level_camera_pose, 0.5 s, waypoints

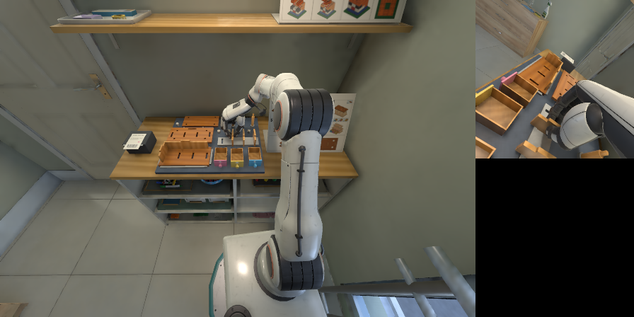R -27 575 649, -5 100 0, -100 -5 -2, 2, tips 21 54 176, 33 78 178, 9 78 178, -14 57 90, -30 56 81. Base. Camera 655, 0 77 64, 100 0 0
R493644412495600500400495498002t500500500i500500500m500500500r500500500l500500500 B500500500

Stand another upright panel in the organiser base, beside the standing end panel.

R488629410495600500400495498000t503529488i497487494m499488494r500501494l501502495
